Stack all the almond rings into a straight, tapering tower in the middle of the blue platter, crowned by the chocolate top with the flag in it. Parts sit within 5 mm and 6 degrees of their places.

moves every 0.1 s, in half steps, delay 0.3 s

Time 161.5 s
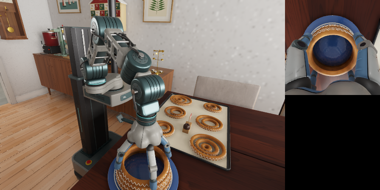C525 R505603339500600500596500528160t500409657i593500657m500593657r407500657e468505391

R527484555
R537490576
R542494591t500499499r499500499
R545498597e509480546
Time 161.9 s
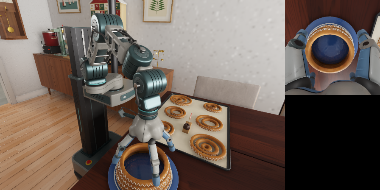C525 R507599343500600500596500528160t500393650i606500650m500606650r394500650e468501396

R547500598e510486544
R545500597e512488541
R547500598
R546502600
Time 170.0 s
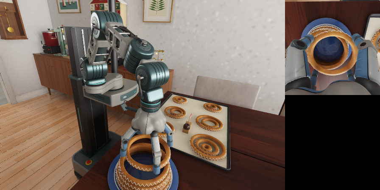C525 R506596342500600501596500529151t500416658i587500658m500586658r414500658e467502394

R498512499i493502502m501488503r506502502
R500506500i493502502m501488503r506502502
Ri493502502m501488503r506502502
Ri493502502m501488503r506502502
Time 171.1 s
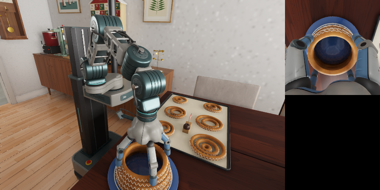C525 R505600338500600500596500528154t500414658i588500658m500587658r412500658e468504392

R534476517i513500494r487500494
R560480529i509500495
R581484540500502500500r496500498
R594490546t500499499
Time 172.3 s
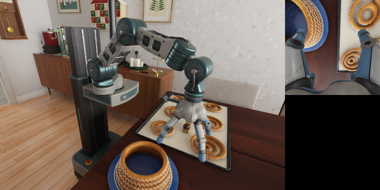C525 R549594360499600500597500525160t500396651i603500651m500603652r396500652e494506400

R591534543
R573544534500502500500
R553552524
R529554514e525536502
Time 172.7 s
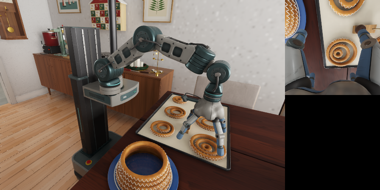C525 R570599370500600500597500524160t500396651i603500651m500603652r396500652e510513403

R511546505
R502534501
R502522501
hold
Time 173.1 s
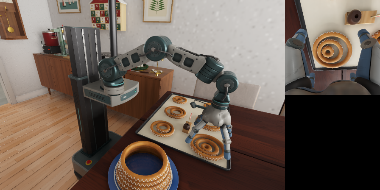C525 R577610373499600500597501523160t500396651i603500651m500603652r396500652e517520404

R498502499
hold
hold
R501508498t500505503i496500503m500493504r507500504
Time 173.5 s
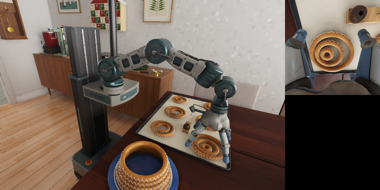C525 R578613373500600500597500523160t500396651i603500651m500603652r396500652e518522403

R499514497t500511506i490500506m500487506r513500506
R501516498i489500506m500487505r513500505
R500510500t500509504i488500504m500489503r511500503
R500504500t500514501i489500501m500486501r513500501
Rt500513500i487500500m500488500r513500500
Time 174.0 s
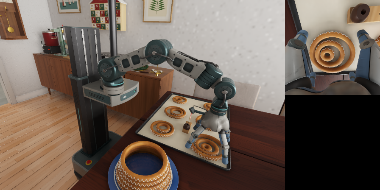C525 R578615373500600500597500523160t500406656i596500656m500593657r407500656e518523403

Rt500511500i489500500m500489500r511500500
R500500500t500500501m500499500r501500500
Rt500503501i496500502m500494502r506500502
R500498500t500507502i492500503m500489503r510500503
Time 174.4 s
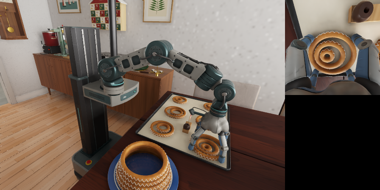C525 R578616373500600500597500523146t500417657i584500657m500583657r418500657e518523403

R500496500
R500488500m500490502
R500476500
R497454498
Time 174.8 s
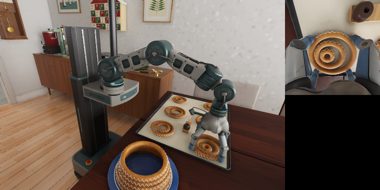C525 R578616373500600500597500523145t500418658i583500658m500582658r419500658e518523403

R487438494
R467432484
R447438476
R425448464500500500500
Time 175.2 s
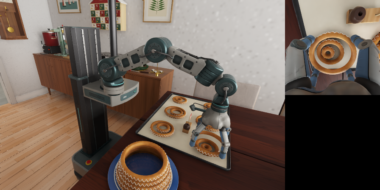C525 R576605372500600500597500523144t500418658i583500658m500582658r419500658e516518404

R411460458e424468485
R406470454e424472485
R404476453
R403480455
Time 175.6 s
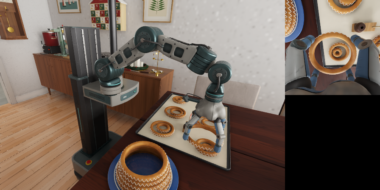C525 R562596365500600500597500523144t500418658i583500658m500581658r419500658e503510402

R401484454
R401488454
R404492453
R406494454
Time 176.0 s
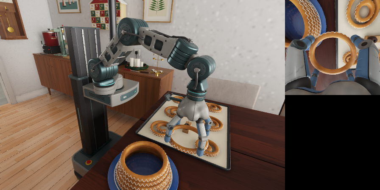C525 R541591355500600500597500524144t500418658i583500658m500581658r419500658e488504399

R409496457
R419500463
R430504468e460502489
R442508472e464508489
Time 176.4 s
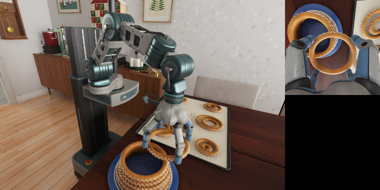C525 R521590346500600500597500524144t500418658i583500658m500581658r419500658e475501396

R453512477e472508492
R469518485e486506491
R485524493
R495522497
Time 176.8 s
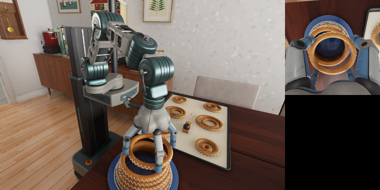C525 R507592340500600500597500524144t500418658i583500658m500581658r419500658e467502394

R498514499
R500506500
hold
hold
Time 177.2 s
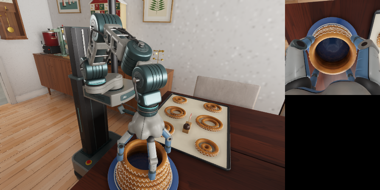C525 R505596339500600500597500523144t500418658i583500658m500581658r419500658e467503393

Rt500503500i496500501m500495501r505500501
R500496500t500501500i501500500m500501500r501500500
R500486500t500498500i502500500m500502500r498500500
R503476502t500496500i504500500m500504500r496500500
R513470513t500489500i510500499m500511500r489500500
R529470525t500485497i513500497m500515497r484500497
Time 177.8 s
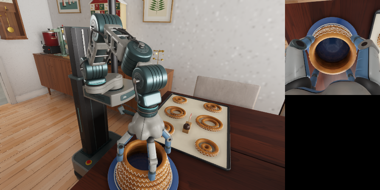C525 R505595338500600500597500523146t500418658i584500658m500583658r418500658e467502393

R550478544500498500500
R571488559t500494497i506500497m500507497r493500497
R583496571500496500500
R586500574500494500500
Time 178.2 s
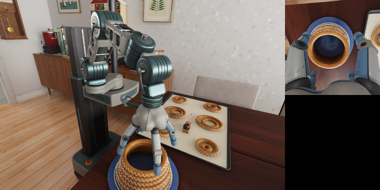C525 R511589344500600500597500524160t500403655i596500656m500596656r403500656e469500397

R586504574500492500500
R588506575500492500500
R587508576501494498500e548510521
R587508576503494499500
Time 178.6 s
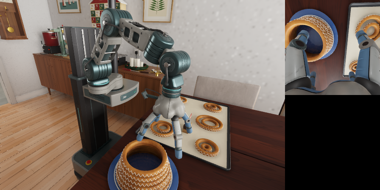C525 R530589359500600499596500528160t500401654i599500654m500599654r401500654e478498403

R586510574500494500500
R588512575500492500500
R588514575501492498500
R584514572501494498500
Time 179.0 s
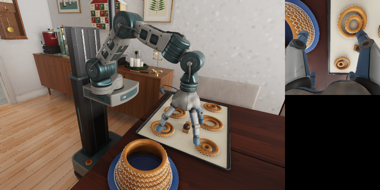C525 R551591377500600500595501532160t500401654i599500654m500599654r401500654e490500408

R586516574500494500500
R586518574500494500500e566530527
R586520574500494500500
R583522571501492498500
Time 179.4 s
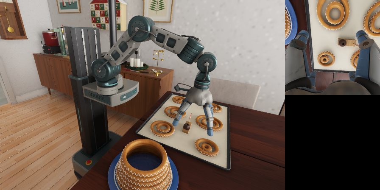C525 R567594391500600500593500537160t500401654i599500654m500599654r401500654e504503414

R584526572499492497500
R579530569
R570534561500496500500
R559538549
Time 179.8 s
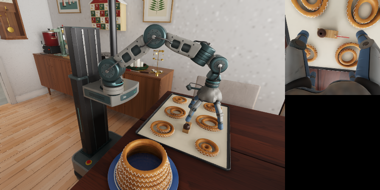C525 R585599407500600500591500541160t500401654i599500654m500599654r401500654e518510420

R539540532
R521540518499500497500
R510532506
R503522502
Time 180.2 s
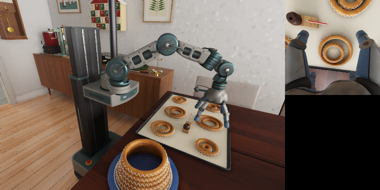C525 R598607418499600500590501543160t500401654i599500654m500599654r401500654e531518426

hold
R498502499
hold
hold
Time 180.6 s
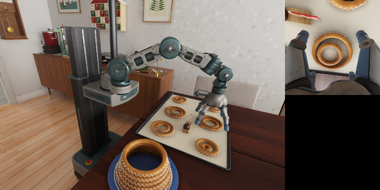C525 R599612419500600500590500543160t500401654i599500654m500599654r401500654e532520427

R500508500t500505503i496500502m500493503r506500503e499514497
R500518500t500512503i490500503m500487503r512500503e504516498
R500520500t500512503r512500503
R500514500t500512501i490500502m500488501r512500501
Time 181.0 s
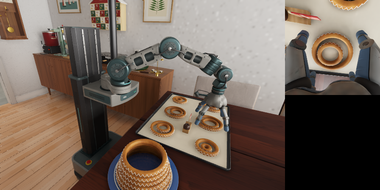C525 R599613419500600500590500543160t500402655i599500654m500598655r402500655e532521427

Rt500512500i485500501m500488500r512500500
R500502500t500511500i486500501m500488500r511500500
R500500500t500511500i488500500m500489500r511500500
Rt500501500i499500500m500499500r501500500
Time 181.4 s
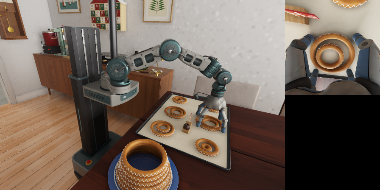C525 R599616419500600500590500543144t500419658i585500657m500582658r418500658e533523427

Rt500504501i495500502m500493502r505500501
R500498500t500505501i491500502m500490502r508500502
R500496500t500506501i491500502
R500488500
R498474499
R497454498
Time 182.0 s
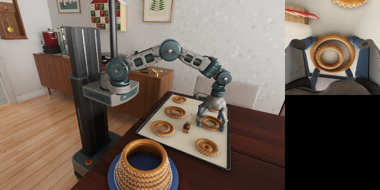C525 R599616419500600500590500543136t500423657i579500658m500578658r423500658e533523427

R493436493
R479428482
R462432466
R443442452
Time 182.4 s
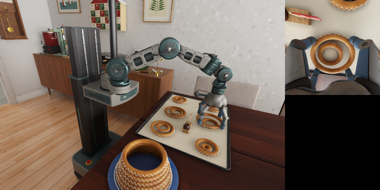C525 R599609418500600500590500543135t500423657i579500658m500578658r423500658e530518427

R430454442
R423464435e432470466
R421472431
R419478430
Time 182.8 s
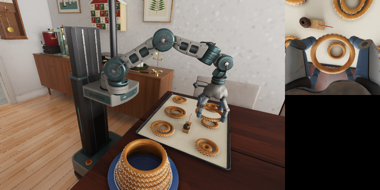C525 R589595410501600500590500543135t500423657i579500658m500578658r423500658e519508422

R420482432
R418484431
R419486430
R419490430
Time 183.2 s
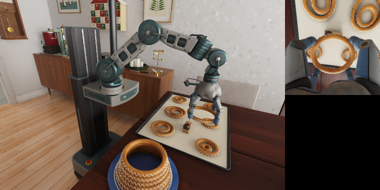C525 R572589396501600500590500543135t500423657i579500658m500578658r423500658e504503415

R419492430
R419494430
R419494430e447498476
R419496430
